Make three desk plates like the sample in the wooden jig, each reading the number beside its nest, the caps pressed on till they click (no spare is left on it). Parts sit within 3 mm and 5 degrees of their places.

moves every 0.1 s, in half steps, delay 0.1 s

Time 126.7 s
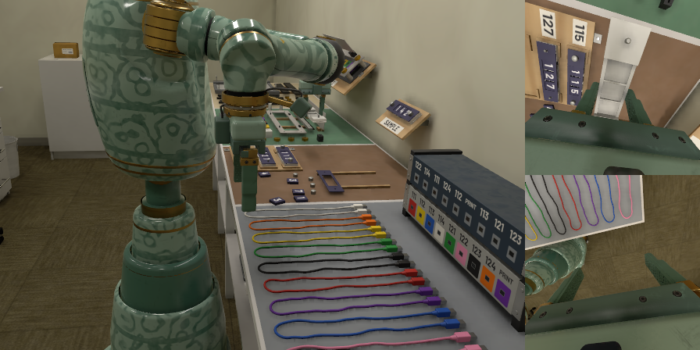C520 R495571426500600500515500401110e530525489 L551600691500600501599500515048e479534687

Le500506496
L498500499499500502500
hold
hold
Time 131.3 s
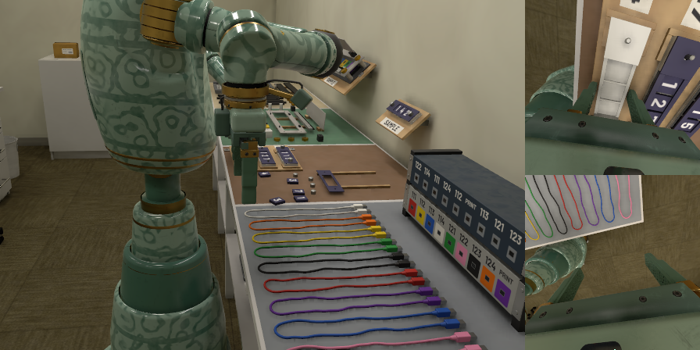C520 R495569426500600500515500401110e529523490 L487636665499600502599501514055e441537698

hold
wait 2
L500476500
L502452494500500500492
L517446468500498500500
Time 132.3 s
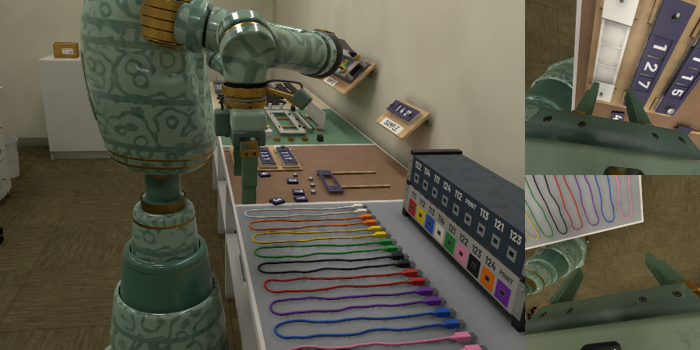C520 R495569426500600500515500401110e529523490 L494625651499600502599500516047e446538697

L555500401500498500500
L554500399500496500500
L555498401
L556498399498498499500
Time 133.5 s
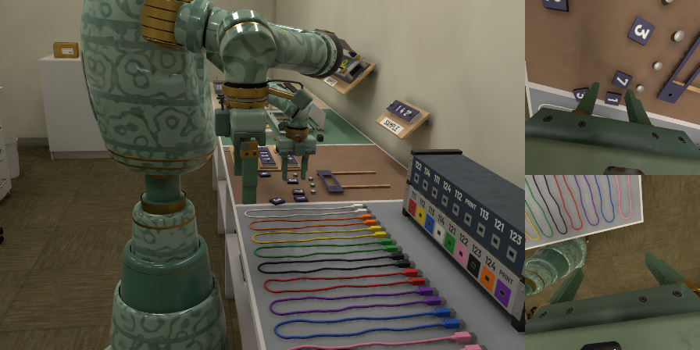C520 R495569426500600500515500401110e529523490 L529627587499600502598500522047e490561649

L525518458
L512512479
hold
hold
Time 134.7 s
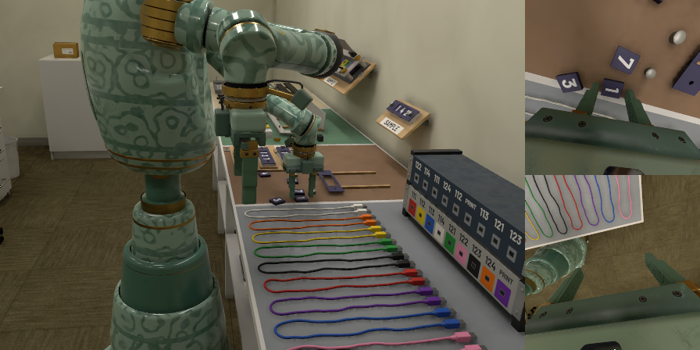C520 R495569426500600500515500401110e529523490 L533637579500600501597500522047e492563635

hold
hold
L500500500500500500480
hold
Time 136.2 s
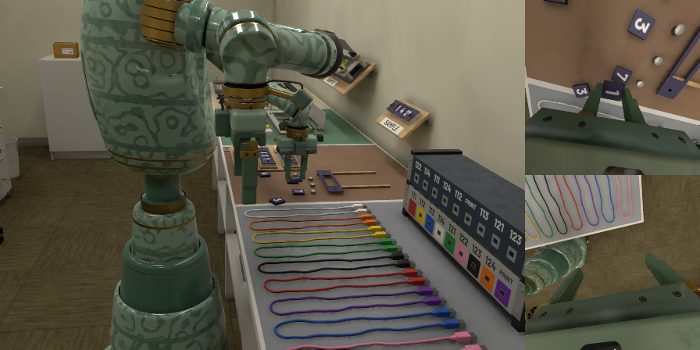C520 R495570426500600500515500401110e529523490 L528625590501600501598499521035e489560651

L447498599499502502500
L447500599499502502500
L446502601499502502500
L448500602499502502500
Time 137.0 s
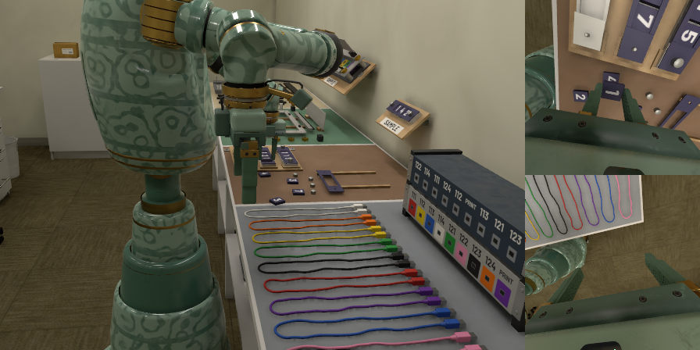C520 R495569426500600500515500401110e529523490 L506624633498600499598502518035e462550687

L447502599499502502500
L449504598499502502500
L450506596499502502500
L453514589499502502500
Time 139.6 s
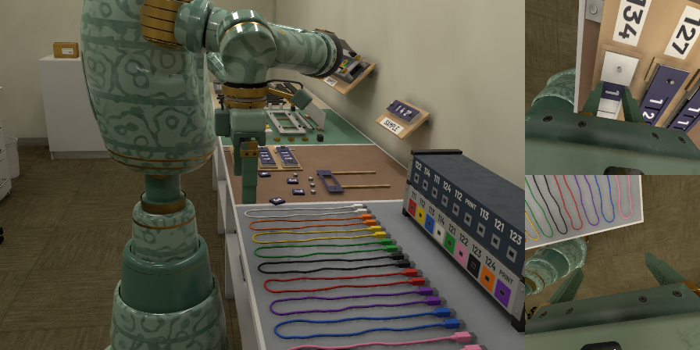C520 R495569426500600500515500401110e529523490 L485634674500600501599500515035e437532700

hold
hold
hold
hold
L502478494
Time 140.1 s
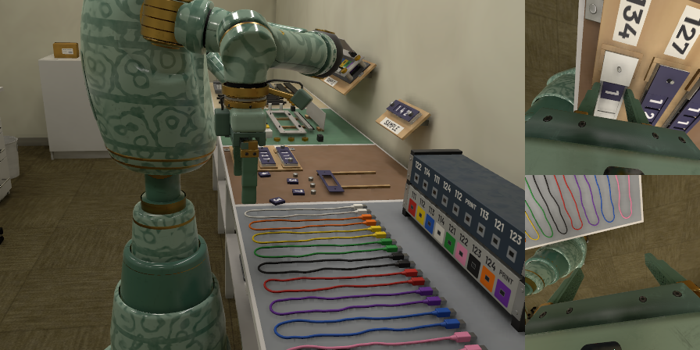C520 R495569426500600500515500401110e529523490 L485634674500600501599500515043e437532700

L510458485500502500504
L530454462
L546466441500504500500
L559480424500506500500
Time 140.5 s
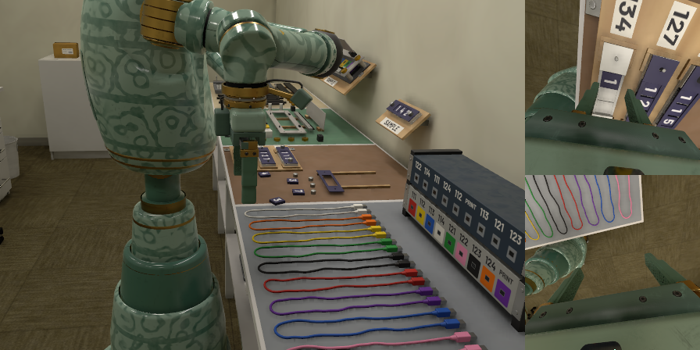C520 R495569426500600500515500401110e529523490 L488628670500600501599500514047e438531700

L565492416500506500500
L566498412500506500500
L566498412500504500500
L566500412500504500500
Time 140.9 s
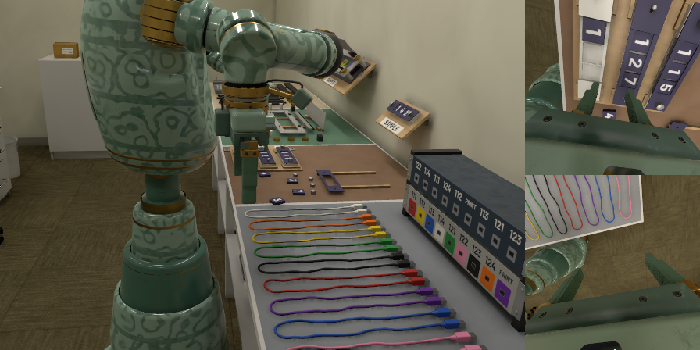C520 R495569426500600500515500401110e529523490 L502625653500600501600500510047e450542695

L566500412500506500500
L568500413501506498500
L565502414501506498500
L561510419500506500500
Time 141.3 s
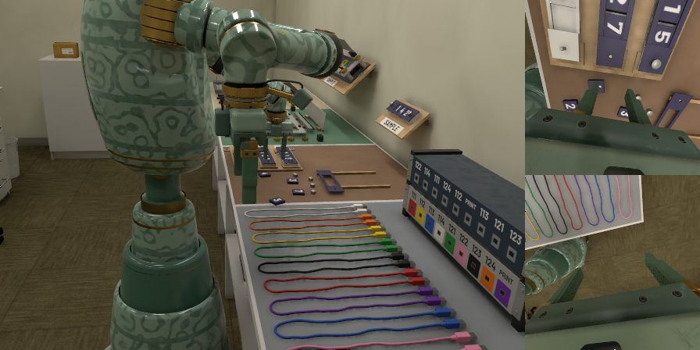C520 R495569426500600500515500401110e529523490 L516625634500600501600500506047e467552683

L555514429
L542516446499504497500
L528516461
L514510480
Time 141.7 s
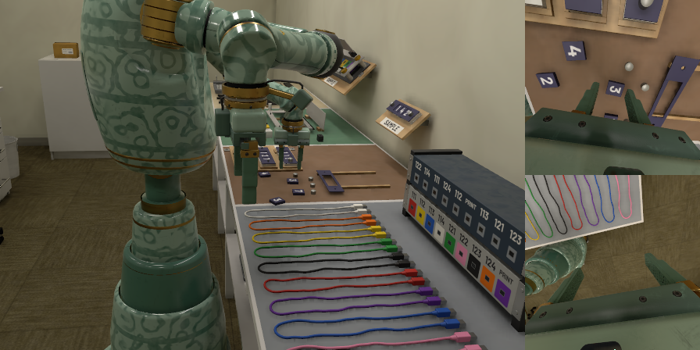C520 R495570426500600500515500401110e529523490 L528628618500600501600500503047e479558669

hold
hold
L497500501500500500500
hold
hold
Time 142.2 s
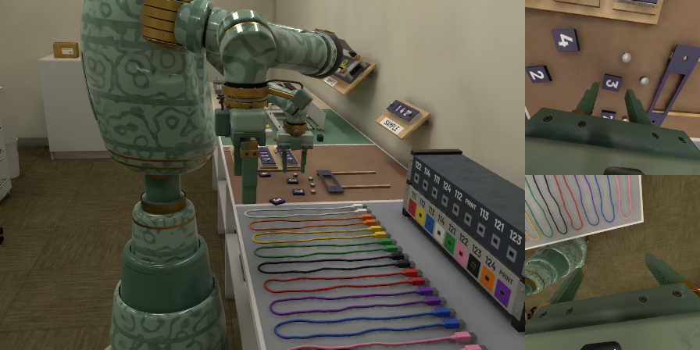C520 R495569426500600500515500401110e529523490 L529630616500600501600500502047e481559666

hold
L500514500
L499528502
L497532501
L498530499
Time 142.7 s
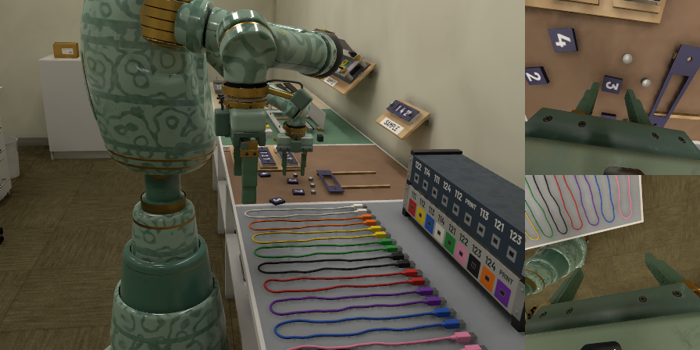C520 R495569426500600500515500401110e529523490 L529633616500600501600500502047e480560665

L500522500
L500512500
hold
L498500499
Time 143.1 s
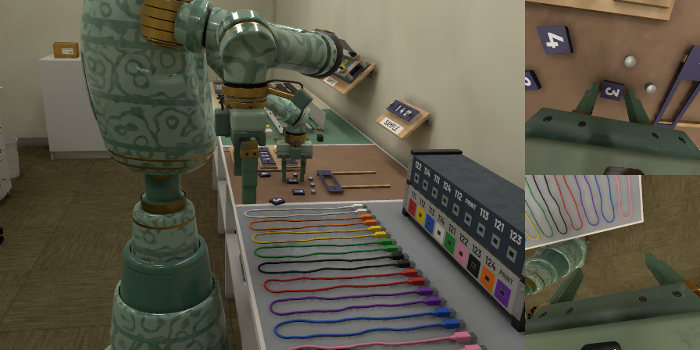C520 R495569426500600500515500401110e529523490 L529638616500600501600500502047e480562664

L498500499500500500480
hold
hold
hold
hold
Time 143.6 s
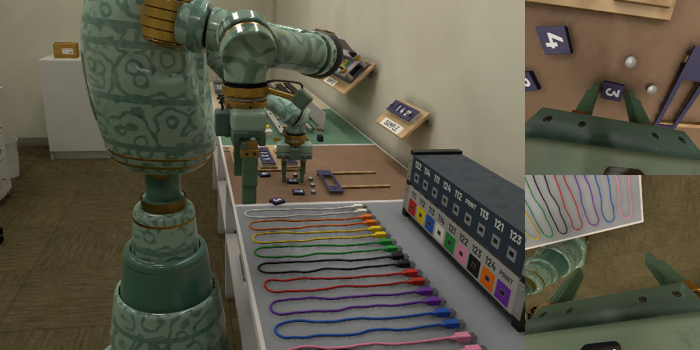C520 R495569426500600500515500401110e529523490 L529638616500600501600500502035e480562663

hold
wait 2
L497476503
L492454510
L477444526501498503500
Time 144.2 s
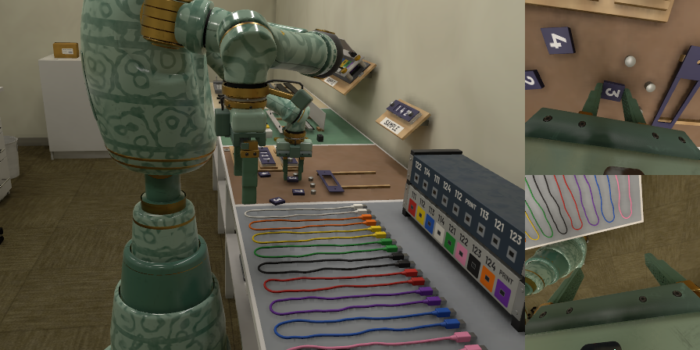C520 R495570426500600500515500401110e529523490 L529635616500600501600499502035e480561664

L462444543501496503500
L447460561501496503500
L435480574503494503500
L429494578503494503500
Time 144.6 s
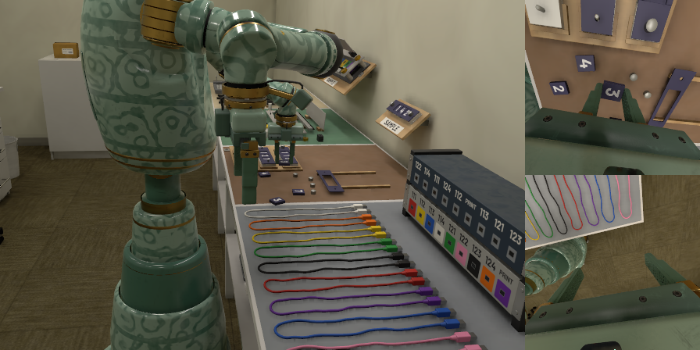C520 R495569426500600500515500401110e529523490 L520625626500600502600500505035e474555676

L429500578501494503500
L431502579501494503500
L430502580503494503500
L430504580503496503500
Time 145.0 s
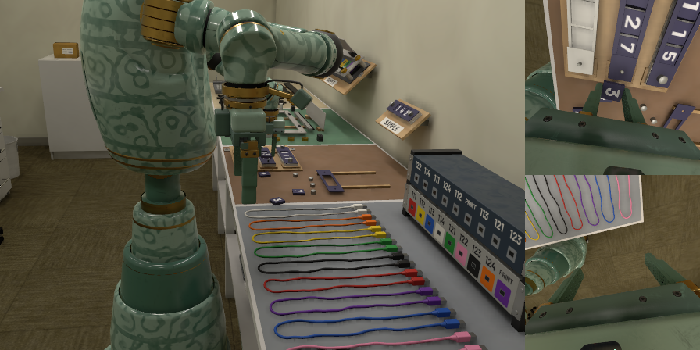C520 R495569426500600500515500401110e529523490 L506625643498600503600502509035e460549689

L432508577501496503500
L437514570501494503500
L443522564501494503500
L457526550501496503500
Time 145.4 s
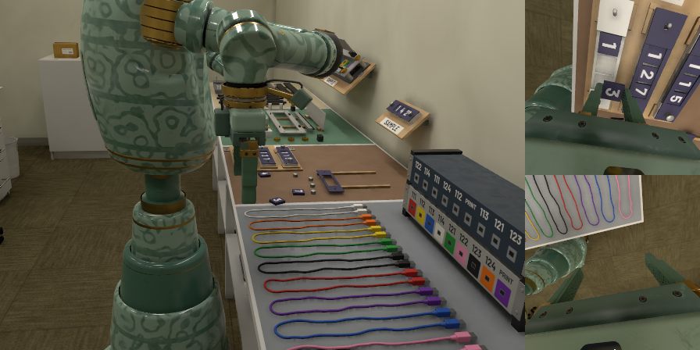C520 R495569426500600500515500401110e529523490 L492627659496600504599503513035e446539697

L473524532
L485514516502498501500
hold
hold
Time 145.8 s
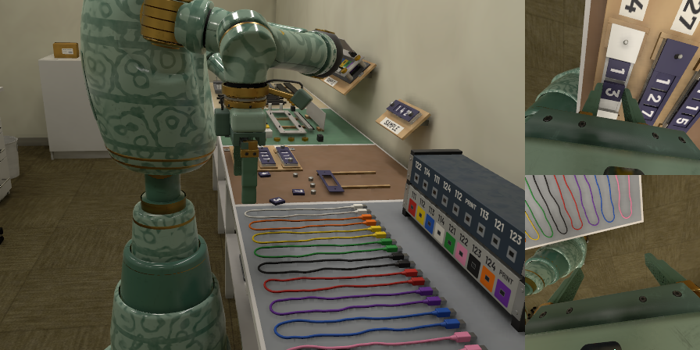C520 R495569426500600500515500401110e529523490 L486631665495600505599504515035e441536699

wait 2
L500506500
L500512500
L500512500
L500508500
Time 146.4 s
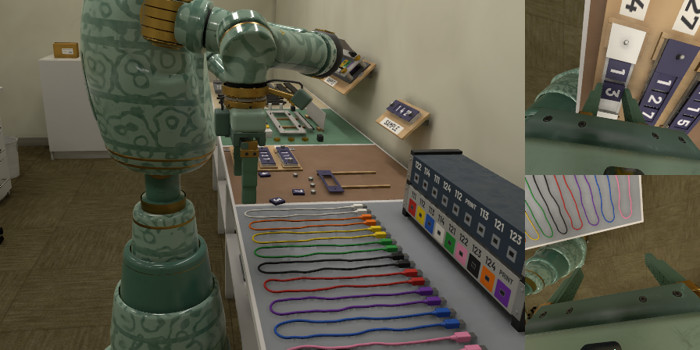C520 R495569426500600500515500401110e529523490 L487633665495600505599504515035e441537698

L500506500
L503504499
L501504498496500494500
L500504500493500491500
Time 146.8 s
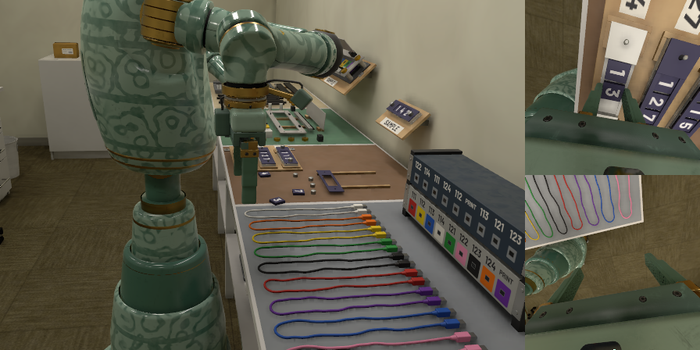C520 R495569426500600500515500401110e529523490 L487634665495600505599504515035e442538698

L499502502494500493500
hold
hold
hold
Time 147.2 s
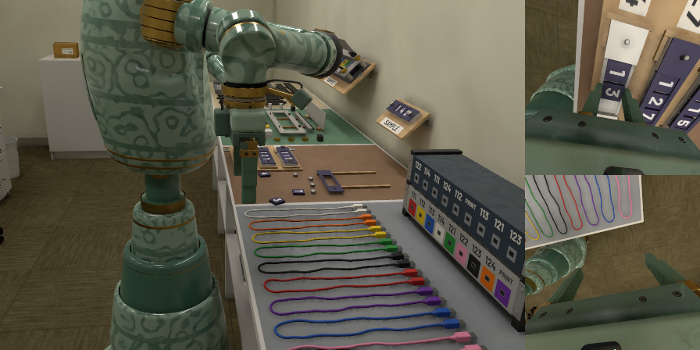C520 R495569426500600500515500401110e529523490 L487635665499600501599500515035e440537698

L498500499500500500510
L500500500500500500508
hold
hold
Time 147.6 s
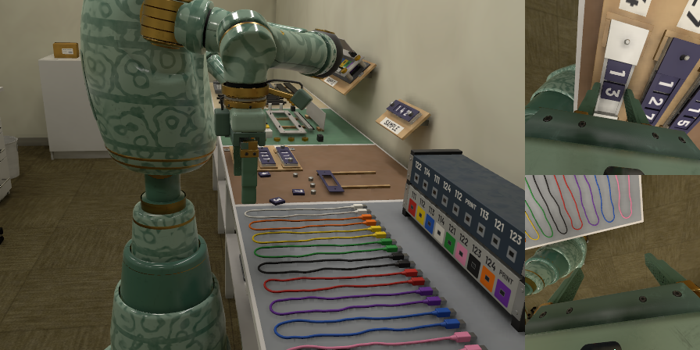C520 R495569426500600500515500401110e529523490 L487635665499600501599500515043e440537698

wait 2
L501482496
L504464489500500500504
L517456468500498500500
L528462449500494500500
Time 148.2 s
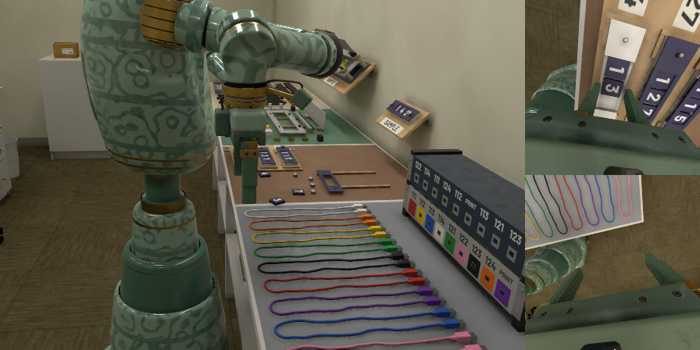C520 R495569426500600500515500401110e529523490 L487631664499600501599500515044e440535699

L537476431500492500500
L545490423500490500500
L546498419500490500500
L544504420500492500500e562548462
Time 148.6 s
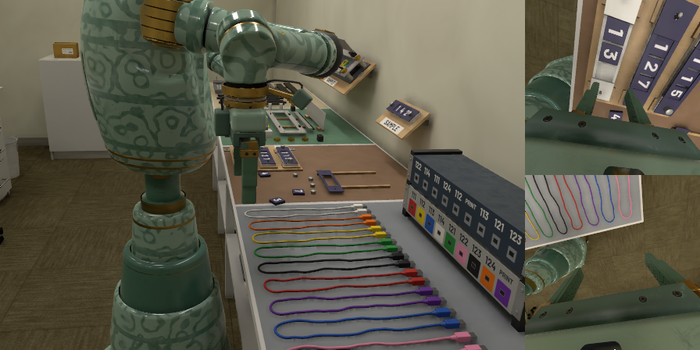C520 R495569426500600500515500401110e529523490 L495626651499600501598500520047e447542696

L540510423500492500500
L537514433500492500500
L528516449498494499500
L520514465499496497500
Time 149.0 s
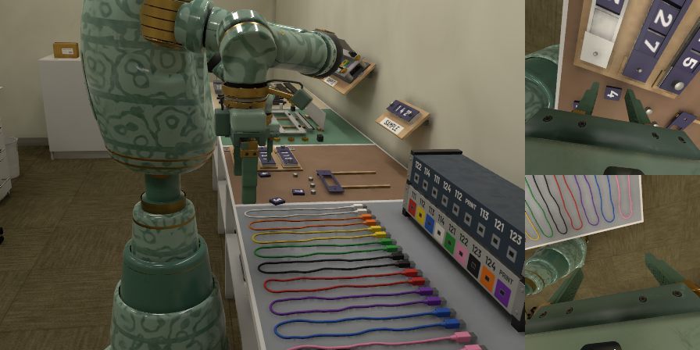C520 R495569426500600500515500401110e529523490 L504628634499600502596500527047e459552687

L509510482
L502504494
L500500500500500500500
hold
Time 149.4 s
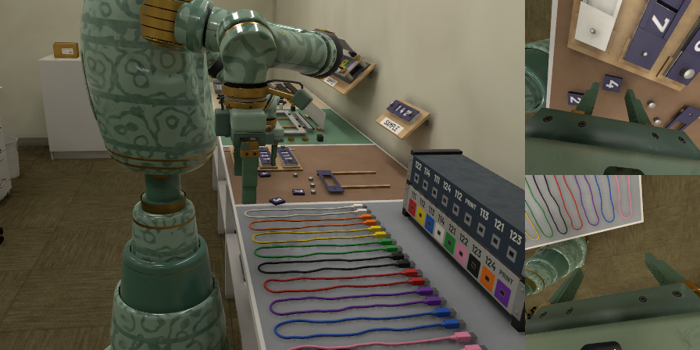C520 R495569426500600500515500401110e529523490 L506630630500600501596500528047e462555683

hold
hold
L498514499
L500528500
L500532500
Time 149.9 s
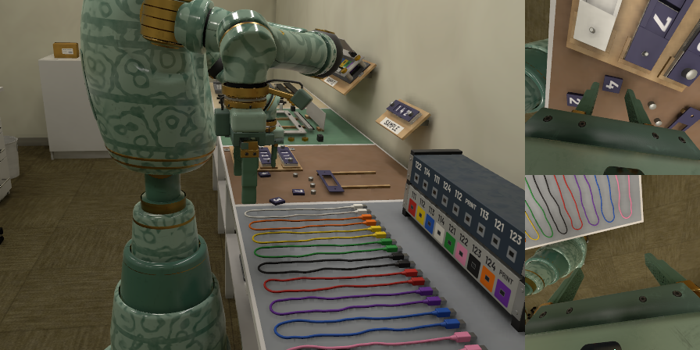C520 R495569426500600500515500401110e529523490 L506632630500600501596500528047e462555683

L501528498
L501520498
L500512500
hold
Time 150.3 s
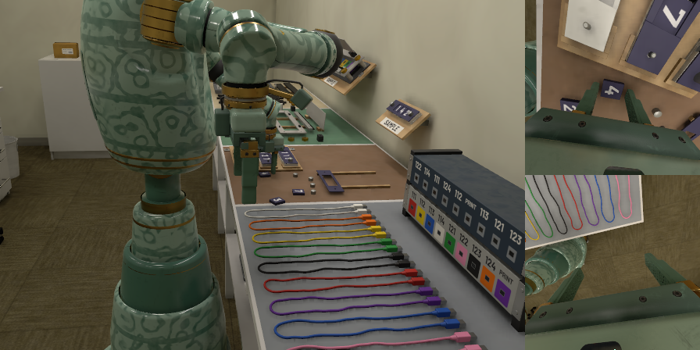C520 R495569426500600500515500401110e529523490 L507637629500600501596500528047e462558681

hold
hold
L500498500500500500480
hold
hold
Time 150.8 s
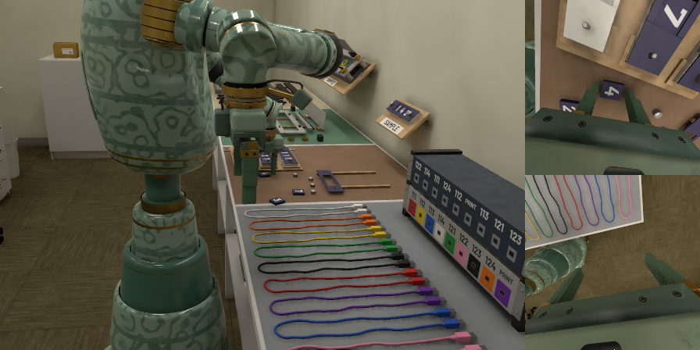C520 R495569426500600500515500401110e529523490 L507638630500600501596500528046e462558680

hold
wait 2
L497478503
L492456510
L478442528501504503500
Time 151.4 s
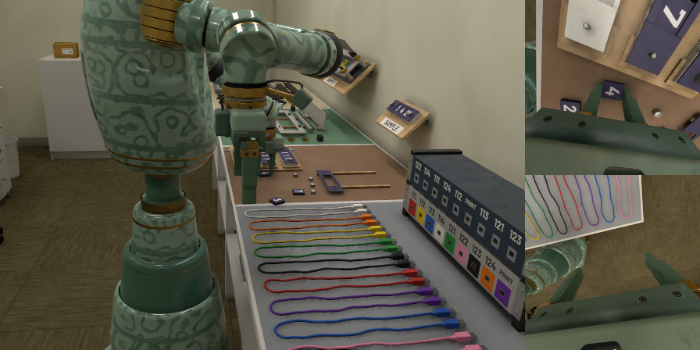C520 R495569426500600500515500401110e529523490 L506636630500600501596500528035e462557681

L465444547502508505500
L451464565502512505500
L444488579502512505500
L444508579502512505500
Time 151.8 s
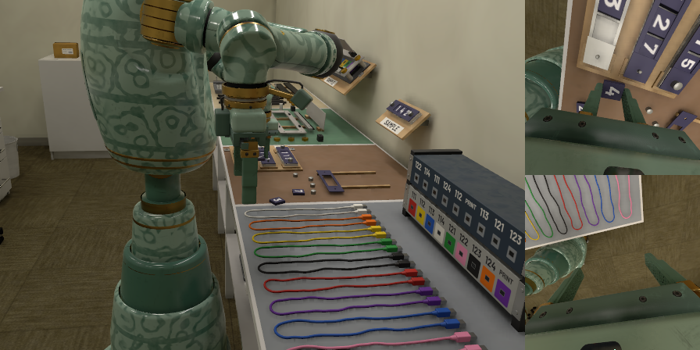C520 R495569426500600500515500401110e529523490 L500625639498600503597501523035e456548690

L449520572503510503500
L460524553503508503500
L473522537503506503500
L486514518
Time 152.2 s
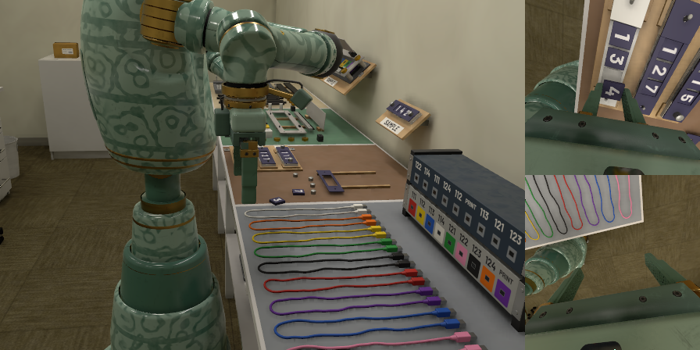C520 R495569426500600500515500401110e529523490 L489629654495600504599504516035e446541696

hold
hold
hold
hold
L500508500
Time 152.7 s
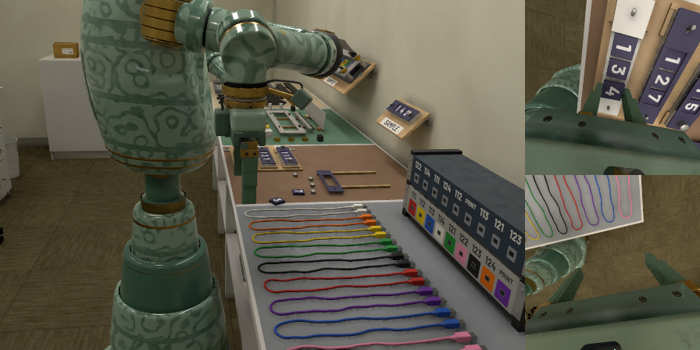C520 R495569426500600500515500401110e529523490 L488630656495600505599505515035e444540696

L500514500
L500514500
L501510498
L501506498
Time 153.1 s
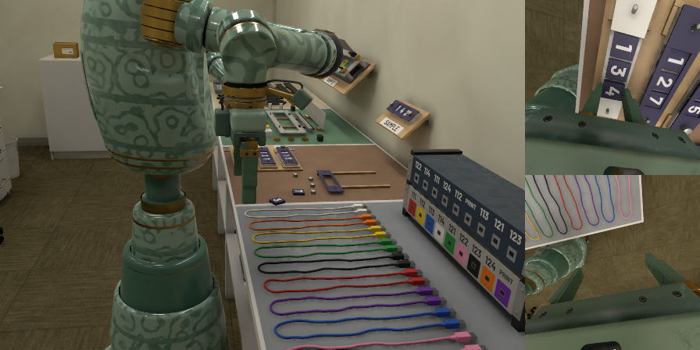C520 R495569426500600500515500401110e529523490 L488633656494600505599505515035e445542696

L503504499501500498500
L502504501496500494500
L500504500493500491500
L499502502495500492500
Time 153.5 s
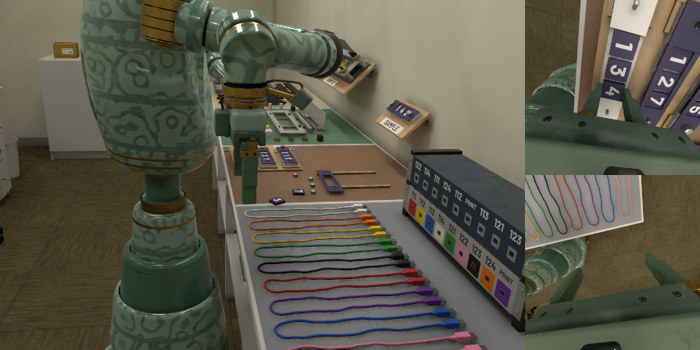C520 R495569426500600500515500401110e529523490 L488634656497600503599502515035e444542696

hold
hold
hold
L500500500500500500510
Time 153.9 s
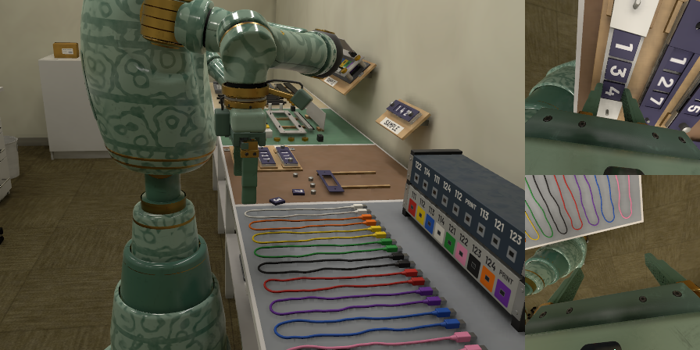C520 R495569426500600500515500401110e529523490 L488634656500600502599500515035e443541696

L500500500500500500508
hold
hold
hold
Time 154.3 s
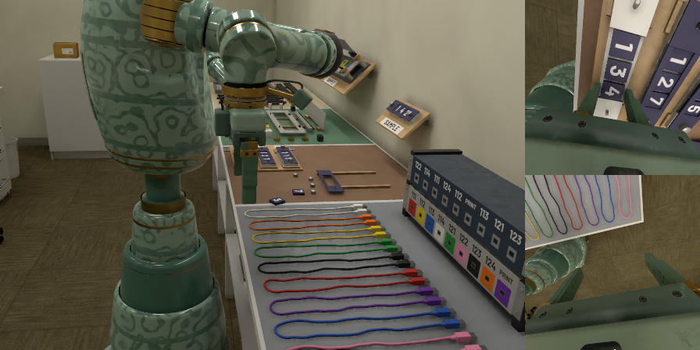C520 R495569426500600500515500401110e529523490 L488634656500600502599500515043e443541696

hold
L505478498
L514460491500500500516
L538456478500502500500
L563466464
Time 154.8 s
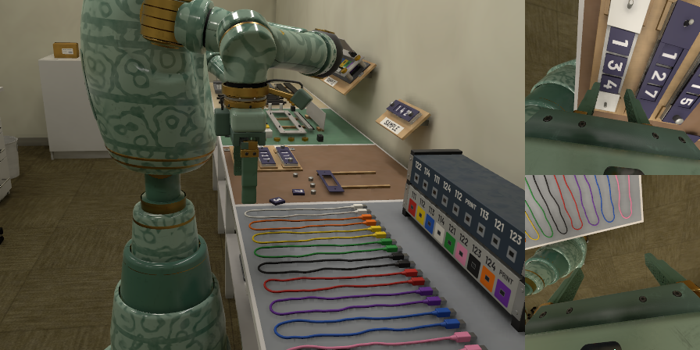C520 R495569426500600500515500401110e529523490 L491629655500600502599500514058e443539697

L579480456
L590490451
L592496450500502500500
L592498450
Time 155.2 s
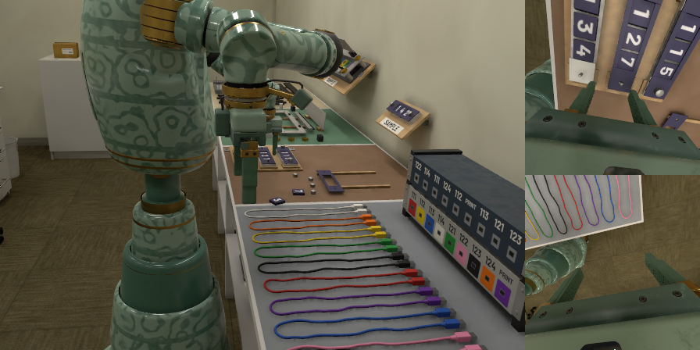C520 R495569426500600500515500401110e529523490 L508625645500600502599500514059e455546691

L593498448
L593498448501502498500
L592500450
L592500450
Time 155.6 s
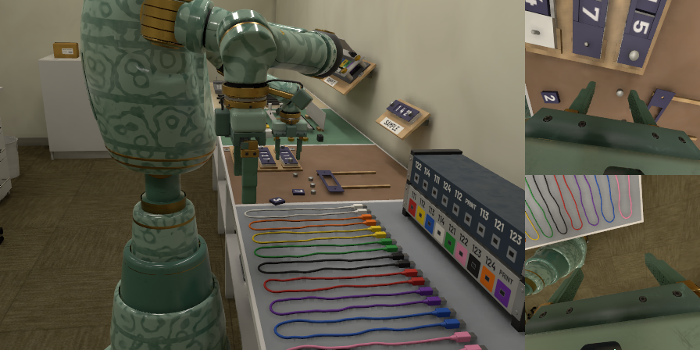C520 R495569426500600500515500401110e529523490 L528625634499600502599500512059e472552679

L592500450498502499500
L590502449
L584506453
L576510459
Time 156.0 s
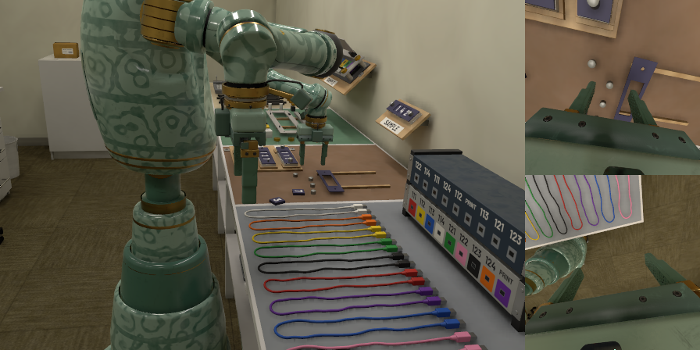C520 R495569426500600500515500401110e529523490 L547626623499600501599501511059e487554663

L560512467501502496500
L543512478
L521508491
L507502498
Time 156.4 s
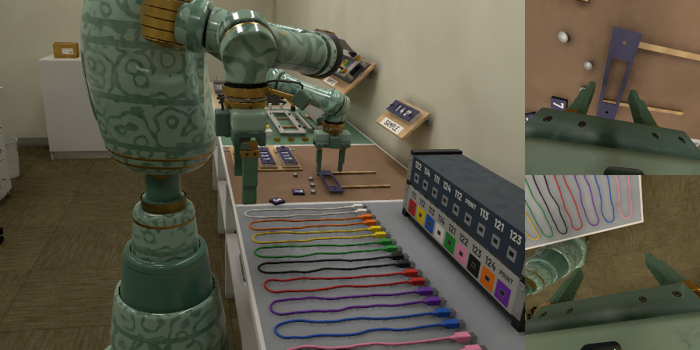C520 R495570426500600500515500401110e529523490 L559628616499600501599501510059e497553647

L501500503
hold
hold
hold
L499516502
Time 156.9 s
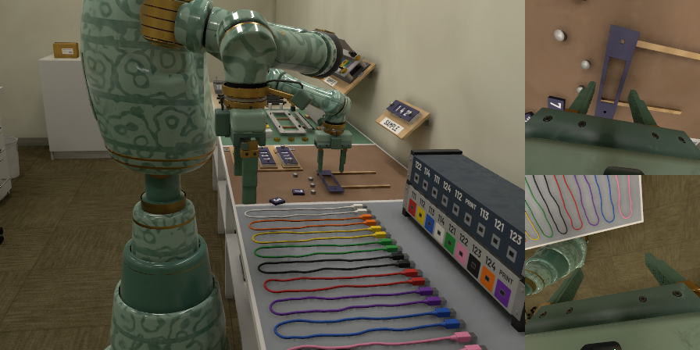C520 R495569426500600500515500401110e529523490 L559628616500600501599500510059e497553646

L500530500
L500534500
L500530500
L500522500
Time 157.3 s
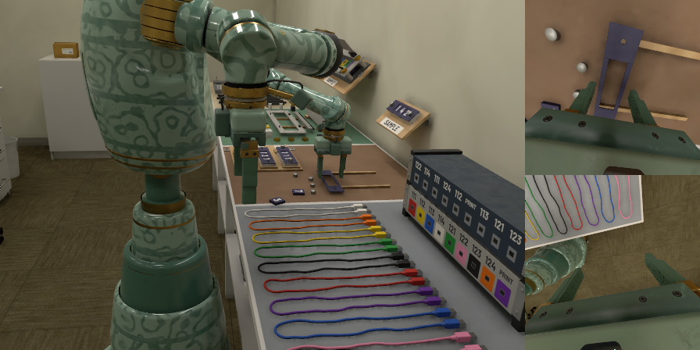C520 R495569426500600500515500401110e529523490 L559634616500600501599500510059e497555643

L500514500
hold
hold
hold
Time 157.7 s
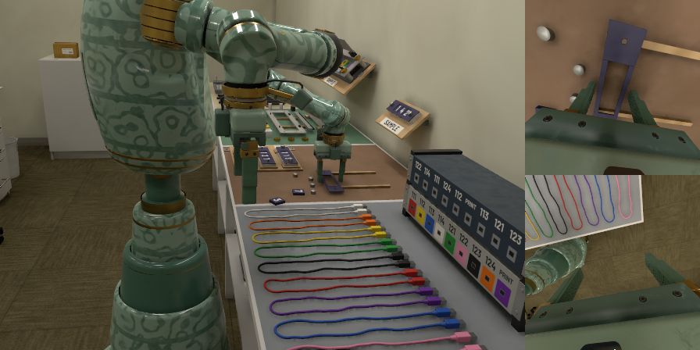C520 R495569426500600500515500401110e529523490 L560637616500600501599500510059e497556641

hold
L498500499500500500480
hold
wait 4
L494476504
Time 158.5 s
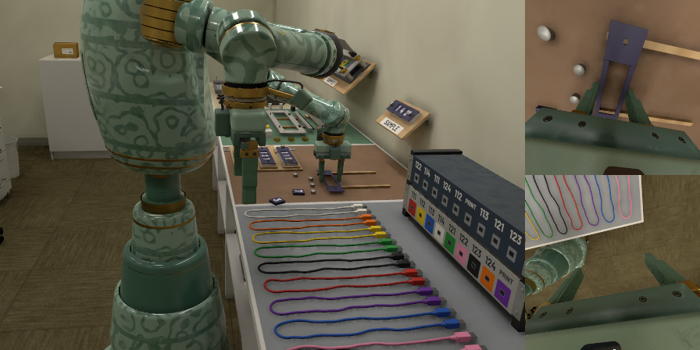C520 R495569426500600500515500401110e529523490 L559637616500600501599500510047e497556641

L486454509
L462448526500498500500
L437454542e458492597
L416472556e443492604
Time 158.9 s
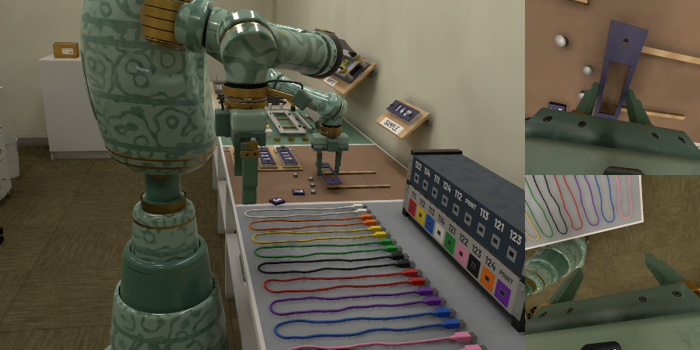C520 R495570426500600500515500401110e529523490 L556630619501600502599499511047e494555651

L404490560
L401498563499498504500
L401500563
L400500564499498502500
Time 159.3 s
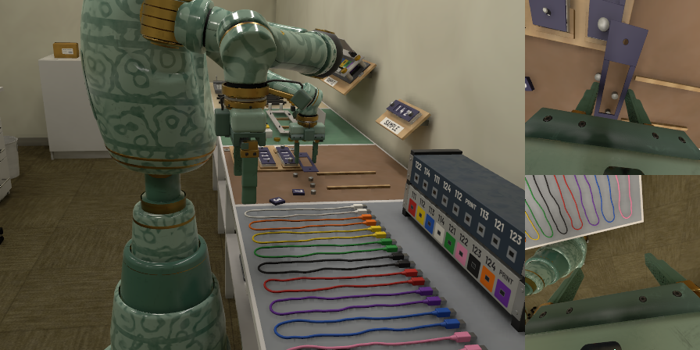C520 R495569426500600500515500401110e529523490 L537626631501600502599499512047e480554672

L402500565
L402500565
L401502563499498502500
L403502563
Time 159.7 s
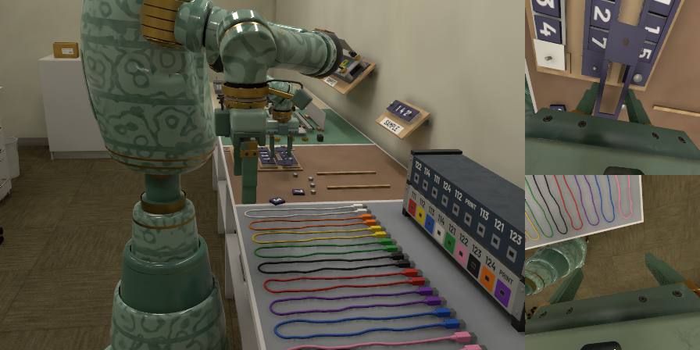C520 R495569426500600500515500401110e529523490 L517626645500600501599499512047e463549687

L405502562
L409504559500498500500
L420506553
L437508542
